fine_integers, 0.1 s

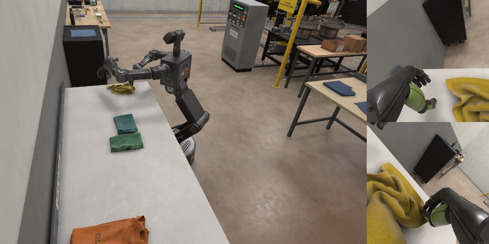R 455 91 879, 6 -3 -100, 91 -42 7, 0, tips 17 43 122, 21 58 126, 4 56 124, -13 52 122, -27 54 109. L 600 276 956, -4 0 -100, -99 10 4, 44, tips 15 -17 124, 21 -76 125, 4 -77 125, -13 -77 121, -28 -79 109. Base. Camera -919 1856 2001, 33 -75 -58, -89 -45 8
45485,9143,87920,25941,16590,561,0,1728,4286,12242,2144,5764,12554,400,5557,12415,-1270,5194,12186,-2730,5387,10946,59974,27625,95647,20937,-23040,-393,4411,1508,-1728,12387,2134,-7622,12540,388,-7657,12507,-1277,-7694,12131,-2780,-7908,10945,0,0,0

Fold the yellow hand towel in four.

45490,9139,87905,25950,16588,553,0,1732,5903,11531,2033,4468,12061,429,5130,12225,-1270,5253,12186,-2715,5452,10945,59995,25912,94001,20423,-23485,-402,4512,1519,-1698,12391,2133,-7704,12540,384,-7692,12511,-1280,-7747,12127,-2774,-7960,10947,-3,-3,-1
